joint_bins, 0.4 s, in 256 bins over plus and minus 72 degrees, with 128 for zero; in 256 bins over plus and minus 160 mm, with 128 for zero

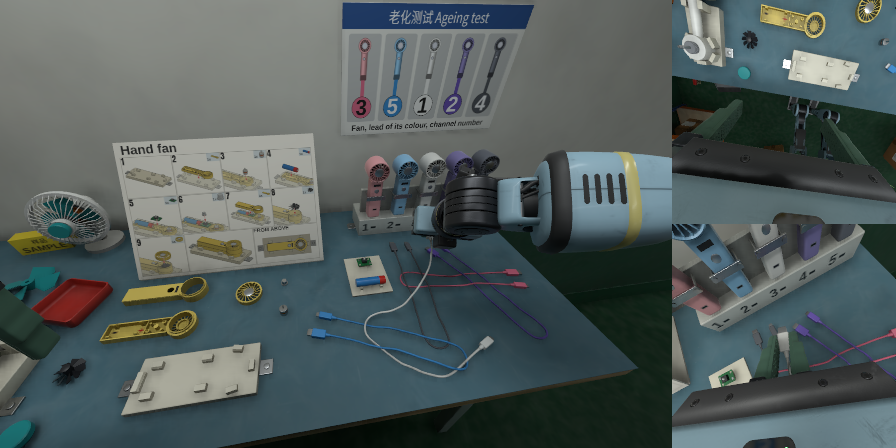R joints 141 45 -117 110 56 -67 90, 623 -260 97, 63 -16 -76, -25 -97 -1, 15. L joints 151 69 -88 128 118 -106 64, 357 300 236, 0 0 -100, 0 -100 0, 110. Torso joints 338. Base. Camera 222 -9 451, 79 -8 -61, -10 -99 0

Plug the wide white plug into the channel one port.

119 110 129 111 127 146 115 1 128 128 128 128 128 128 128 255 128 128 128 128
